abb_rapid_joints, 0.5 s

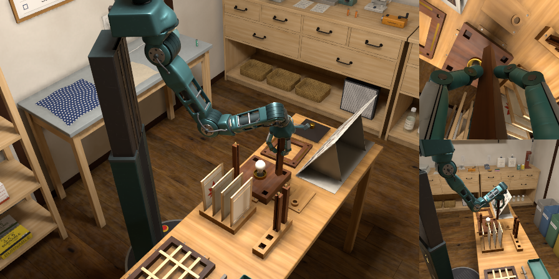R joints 16 23 95 40 -102 121, 512 -47 237, -1 2 -100, -53 -85 -2, 20, tips 0 -19 152, 14 8 152, -17 10 153. Torso joints 841. Base. Camera 342 -1400 1407, -6 77 -63, 100 4 -5
MoveAbsJ [15.9,22.7,95.5,40.4,-102.0,120.9], vmax, fine, tool0;
g_MoveTo 20.5;
Set_thumb [0.0,-18.9,152.4];
Set_index [14.4,8.3,152.0];
Set_middle [-17.4,10.0,152.6];
Set_torso [841.0];
Set_base [0.0,0.0,0.0];

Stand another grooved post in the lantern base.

MoveAbsJ [6.0,28.3,76.2,41.1,-100.3,100.4], vmax, fine, tool0;
g_MoveTo 6.1;
Set_thumb [0.0,-10.2,148.5];
Set_index [4.6,3.4,147.1];
Set_middle [-6.4,1.0,146.6];
